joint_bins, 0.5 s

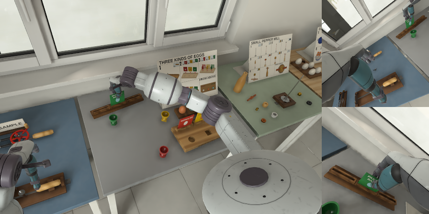R joints 119 12 -77 66 51 -70 48, 985 94 102, 3 1 -100, 99 14 3, 4, tips 22 46 154, 29 71 155, 6 70 155. L joints 49 71 25 122 74 -98 23, 580 507 261, 0 0 -100, -100 0 0, 119, tips 21 14 152, 30 -130 154, 6 -130 154. Torso joints 277. Base. Camera 110 312 1022, 57 -34 -75, -41 -91 10

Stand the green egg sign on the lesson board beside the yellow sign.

127 128 128 128 128 128 128 0 129 140 123 128 121 125 128 124 126 128 128 128 128 128 128 128 255 128 128 128 128 128 128 128 128 128 128 128 128 128
